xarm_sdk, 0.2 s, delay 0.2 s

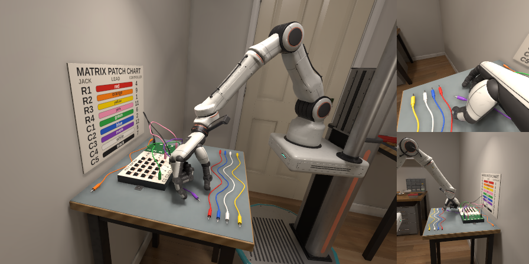R 579 367 32, -30 39 -87, 80 60 -1, 45, tips 21 20 176, 21 111 176, 9 62 105, -14 57 93, -31 55 84. Base. Camera 587 861 413, 0 -94 -34, -100 -3 9
arm.set_servo_cartesian([578.7, 366.7, 31.6, -179.4, -29.9, 126.4])
arm.set_gripper_position(282)
arm.move_thumb(21.5, 20.0, 176.1)
arm.move_index(21.4, 111.2, 176.5)
arm.move_middle(9.1, 61.8, 105.1)
arm.move_ring(-13.9, 57.1, 93.5)
arm.move_little(-30.6, 55.4, 84.4)
base.move(0.0, 0.0, 0.0)

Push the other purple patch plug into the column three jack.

arm.set_servo_cartesian([580.2, 365.1, 14.3, -179.7, -30.0, 129.3])
arm.set_gripper_position(171)
arm.move_thumb(22.5, 29.3, 160.0)
arm.move_index(24.6, 92.8, 156.8)
arm.move_middle(9.1, 61.8, 105.2)
arm.move_ring(-14.0, 57.5, 92.9)
arm.move_little(-30.4, 55.4, 84.5)
base.move(0.0, 0.1, 0.0)
